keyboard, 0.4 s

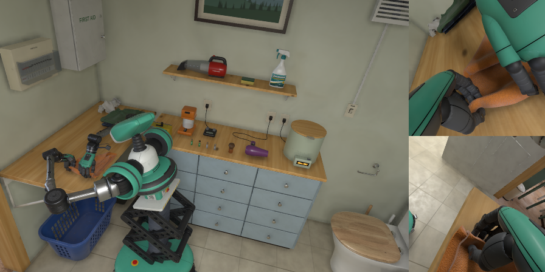R -579 1134 1295, 2 100 5, -27 5 -96, 16, tips 16 35 122, 21 64 124, 4 68 124, -12 65 122, -28 67 110. L -714 1133 1329, 0 100 6, -18 6 -98, 13, tips 16 -37 121, 21 -64 124, 4 -67 124, -13 -64 122, -28 -67 109. Base. Camera 2011, 5 52 85, 99 -10 0

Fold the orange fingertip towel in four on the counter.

R> x16 thumb 0 7 -3 index -1 -5 -2 middle 0 -5 0 ring 0 -3 0 little 0 -4 0 L> x13 thumb 1 -5 -2 index 0 5 -1 middle 0 4 -1 ring 0 3 0 little 0 3 0
